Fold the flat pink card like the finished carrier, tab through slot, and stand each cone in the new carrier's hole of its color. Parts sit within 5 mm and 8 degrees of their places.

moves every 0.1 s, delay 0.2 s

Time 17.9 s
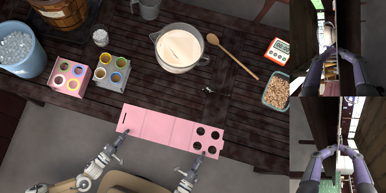C576 R567847265551500586500400500000t500494645i500507646e540834151 L478847291565500576500600500000t500505645i500492646e384827217

R500488499497500490500 L502486499506500521500
R499486500497500488500 L504483498508500526500
R498484502497499487500 L507482499509500529500
R497483504496499487500 L510481500509500532500
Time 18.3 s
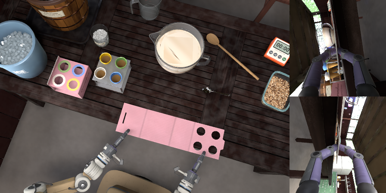C576 R568845265551498586492400503000t500494645i500507646e541834151 L478844291564508576483598505000t500505646i500492646e382826219

R497484508496500487500 L514481503510501533500e526506513
R498485511497500487500 L517482505510501533500e539509512
R498486515497499488500 L520485509510500533500e552510509
R499488518497499489500 L523487511509500533500e564508508
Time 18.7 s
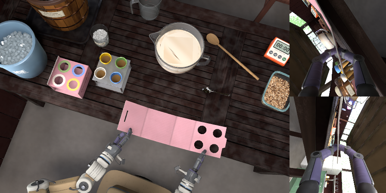C576 R568838266550493586474404508000t500494645i500507646e543834153 L481838292557525578443581516000t500506646i500493646e387827223

R500489522497499490500 L525489515509500533500
R501489525497499490500 L526492517509500533500
R497484521495500484500 L524495513509500531500e567492502
R491479516493500477500 L521498506508500527500e557492491
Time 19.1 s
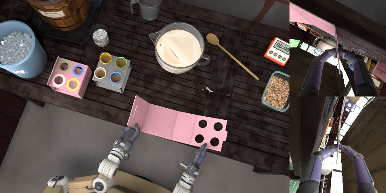C576 R568834273549489587460409511000t500494645i500507646e545834160 L487834296544536582416549524000t500506646i500493646e410830228

R484475511491499472500 L513501501505499517500e537494490
R480474508491499469500 L505502500502499508500
R476476507490500467500e515496510 L500503501
R474478508490500467500e514496510
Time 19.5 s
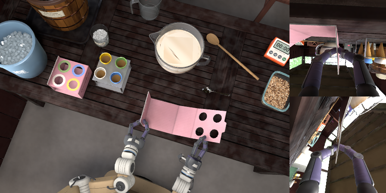C576 R566825281544482588434427518000t500494645i500507646e548833167 L496832301528541587404507528000t500506646i500493646e431827227

R471481509490499466500
R469484509490499466500
R469488508489500466500
R469490508489500467500
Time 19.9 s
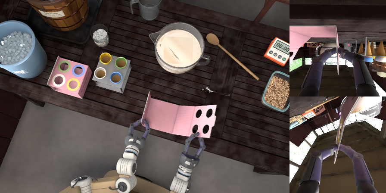C576 R557816284534475590409467525000t500494645i500507646e554831170 L496832301527541587404505527000t500506646i500493646e432827227

R470494508490499467500
R470496508490499467500
R471499508490499467500
R470501508490500467500
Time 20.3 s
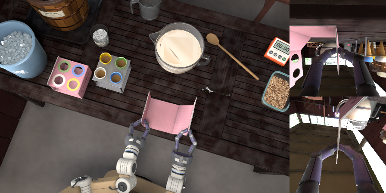C576 R544812287522474594405516527000t500494645i500507646e557830175 L496832301527541587404505527000t500506646i500493646e432827227

R473504507491500467500
R474506507491500467500
R476509507490500467500
R477510506490500468500
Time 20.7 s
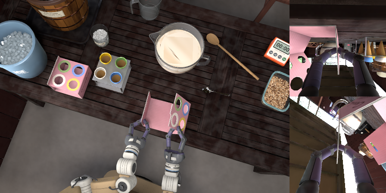C576 R533812290511479597423560522000t500494645i500507646e558828179 L496832301527541587404505527000t500506646i500493646e432827227

R480512506490500468500e503493514
R481514505490500468500
R484513504491500470500
R487512503493499475500
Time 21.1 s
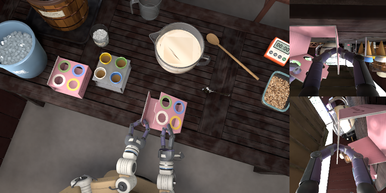C576 R523817293503489599459590512000t500494645i500507646e558826184 L496832301527541587404505527000t500506646i500493646e432827227

R492509502494500482500
R496506501496500488500
R498502500498500493500
hold
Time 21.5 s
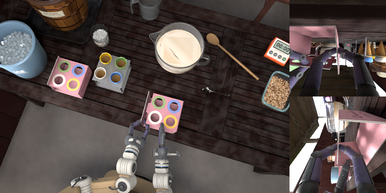C576 R518823294501498600494600502000t500494645i500507646e558824188 L496832301527541587404505527000t500506646i500493646e432827227

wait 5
R499499500 L500503500
L500503500499500501500
R498499500
R497499500 L500504500500499502500
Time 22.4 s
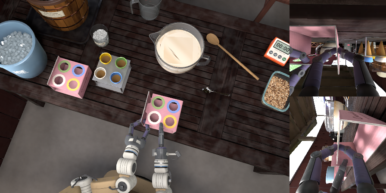C576 R517823295501500600500600500000t500494645i500507646e558824188 L496832301527541587404505527000t500506646i500493646e432827227

R497499500 L501504500
R497500500500500499500 L501503500500500502500e501498504
Le500498505
R498500500499500499500
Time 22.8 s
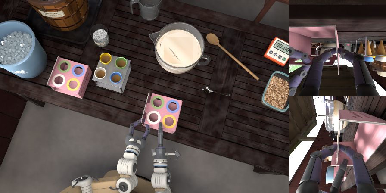C576 R517823295501500600500600500000t500494645i500507646e557824189 L497832301526542587404503527000t500506646i500493646e433826227

L500504500500499501500
hold
hold
hold
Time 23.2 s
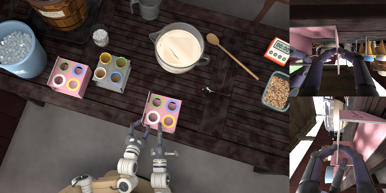C576 R516824295501500600502600500000t500494645i500507646e556824189 L497832301526541587404502527000t500506646i500493646e433826228

hold
R499499499 L500503500
R499498499501500502500
hold
R500498499 L500503500
hold
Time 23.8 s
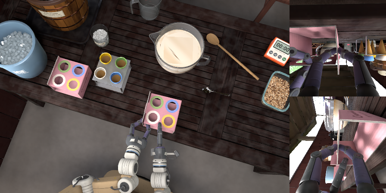C576 R516824295501500600501600500000t500494645i500507646e556824189 L497832301525541587404502527000t500506646i500493646e434826228

Lt500478487i500530481
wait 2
L501503499e499499504
L502503499e500498506
L504503499e501497507
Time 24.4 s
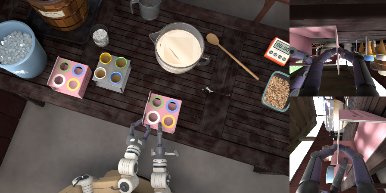C576 R516824295501500600500600500000t500494645i500507646e556824189 L497832301525541587404502527000t500506646i500493646e434826228

L505503498499500500500e501497506
L504503498
L504503498
hold
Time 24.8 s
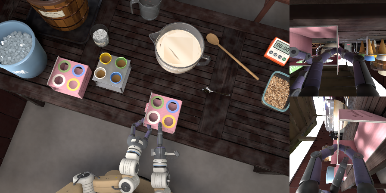C576 R516824295501500600500600500000t500494645i500507646e556824189 L498832301525541587404502527000t500506646i500493646e434825230

hold
L500501499
L498499499
hold
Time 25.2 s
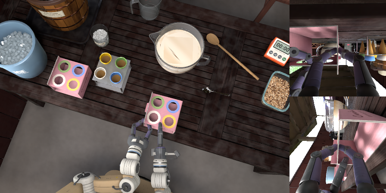C576 R516824295501500600500600500000t500494645i500507646e556824189 L499832301525542587404502527000t500507646i500494646e435824231

L499499499
L499499499
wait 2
Rt500511495i500484493 Lt500488494i500516492
Rt500501500i500499500 Lt500501500i500501500
Rt500498500i500502500 Lt500502500i500498500
Rt500496500i500504500 Lt500504500i500496500
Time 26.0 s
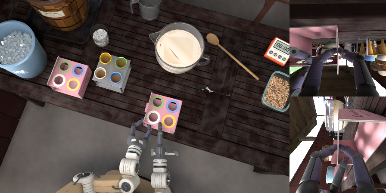C576 R516823295501500600500600500000t500493646i500507646e556824189 L498831301525542587404502527000t500507646i500493646e435824231

Rt500491499i500510499 Lt500510500i500490500
Rt500489500i500510500 Lt500511500i500490500
Rt500493500i500507500 Lt500507500i500493500
Ri500503501
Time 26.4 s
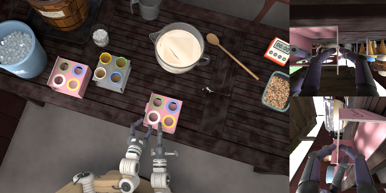C576 R516824295501500600500600500006t500488646i500511646e556824189 L498832301525542587404502527006t500512646i500489646e435824231

hold
hold
R498499494500499501500 L498499496501501498500
R496499485500497503500 L496499489503502494500e485510488
R495498474500495509500 L494499482506503490500e475516479
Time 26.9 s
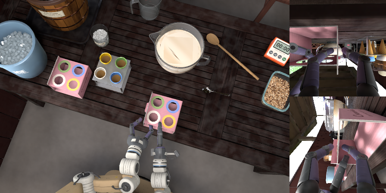C576 R516823295501500600500600500021t500481646i500518647e556824189 L498832301525542587404502527020t500519646i500482646e434824231

R497496467500493516500 L492500477507504487500e465517474
R505495469499491527500 L489499477505505481500e456514479
R518493478497491538500 L486498481501505475500
R530492485494493548500 L483497488495504470500
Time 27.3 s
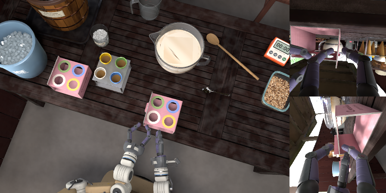C576 R515823286494500600487599499021t500481646i500518647e561826182 L496832295533533588406512531020t500519646i500482646e426830223

R535491488491496553500 L482496496489503468500
R539492489489501556500e532488479 L480495502484502467500
R539494490487508556500e520492483 L479494504481501467500
R540496491485515556500e510497485 L479493505478501465500
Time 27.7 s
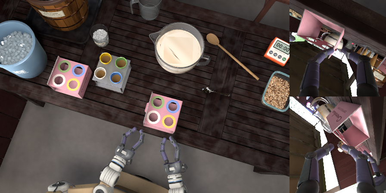C576 R525821279484502599432572488021t500481646i500518647e576823172 L491830290548521585419549534020t500519646i500482646e406832220

R540496492486518554500e503500489 L480490507476501465500
R539497493489520554500e502500492 L487483514476498468500
R539497493491522554500e503499495 L498473524477494474500
R539497493493523554500e505497496 L504466531477490478500
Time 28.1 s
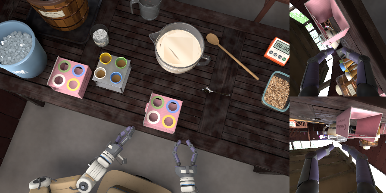C576 R542819275496514599400500496021t500481646i500518647e583821165 L483828292559519578454588514020t500519646i500482646e387827225

R539496494495524553500e508494497 L504463534476489479500
R535496495498524550500e510492498 L499465532476488479500
R531495495500523546500e510492497 L492471529476488479500
R528495496501521543500e508494496 L488475526477489478500
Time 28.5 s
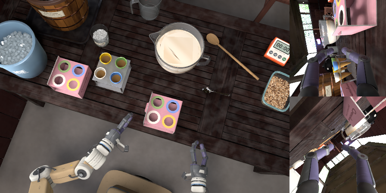C576 R561819273513531594439427532020t500481646i500518647e585819162 L483814306557525578491596475020t500519646i500482646e390823236

R527495496501520540500 L483480523478490478500e501486521
R526495496502520539500 L479485521477490479500e506487520
R526495497503521540500 L475489520476490479500e509486520
R527495497504522543500 L470492518474489477500e505484519
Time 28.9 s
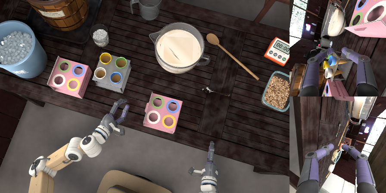C576 R573817271519540590501409541020t500481646i500518647e589817161 L477805317553533578526582448020t500519646i500482646e391817246

R528495497504522545500 L465495518473489477500
R530493498505523549500 L461496517472488477500e482477517
R530491499506523551500 L459498515473488477500e469472512
R526489501505519549500e515483510 L462499511477489481500e467475506
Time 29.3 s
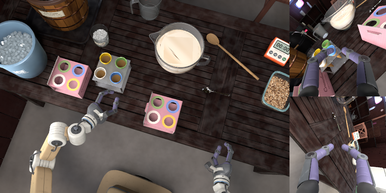C576 R585815271520547586564428525020t500481646i500518647e589816166 L464802325554541573557546432020t500519646i500482646e391811253

R521488502505514545500e521479500 L468499508481491485500e471478501
R515489502504508534500e517483497 L478500505486494489500
R509491502503503524500e509491499 L485500503491496493500
R503495501502501513500 L492500501495498497500
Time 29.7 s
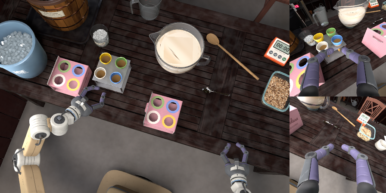C576 R594812272509551586597478503020t500481646i500518647e594809170 L451802329556548568573511432020t500519646i500482646e379801256

hold
R500499499500500500500
hold
hold
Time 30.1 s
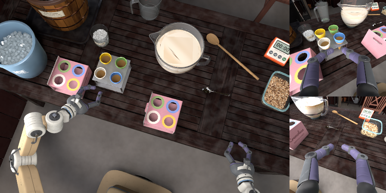C576 R596810272500550587600500499020t500481646i500518647e597807169 L446802330557550565576500435020t500519646i500482646e376799255

hold
R499497499 L500498499
R499495499e500496501 L500495499e503499500
R500491499e500492500 L500491499e503495499
R500487499e500487500 L499486499501499500500e501489499
R499483498e499484500 L499483498e500485499
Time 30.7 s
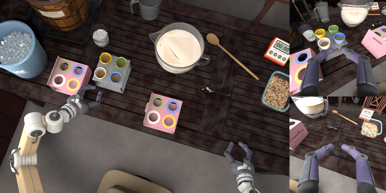C576 R596809273500550587600500500020t500481646i500518647e597806170 L447802330556550565576500435020t500519646i500482646e376799256

R499479499e499480500 L500479499e501480499
R500475499e499476501 L500475499e501476500
R500473499e501474502 L500472499e501474501
R499471499e502474503 L499471499e501474502
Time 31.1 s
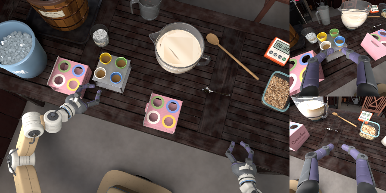C576 R596803272501550587600500500020t500481646i500518647e597800169 L447795330556550566576500435020t500519646i500482646e376793255

R499473499e501475502 L499473499e502476502
R500475499e500477501 L500475499e502477500
R500478498e499478500 L500478498e501478499
R500477499e499478501 L500477498e501478499
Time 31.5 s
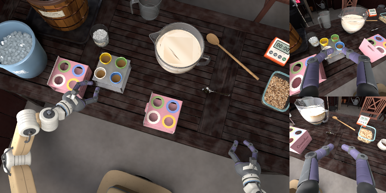C576 R596792273501550587600500500020t500481646i500518647e597789169 L446784330556550566576500435020t500519646i500482646e376782256

R499477499e499478501 L499477499e501478500
R499476499e499478501 L500476499e502478501
R500476499e499478501 L500477499e501478500
R500477498e499478501 L500477499e501478500
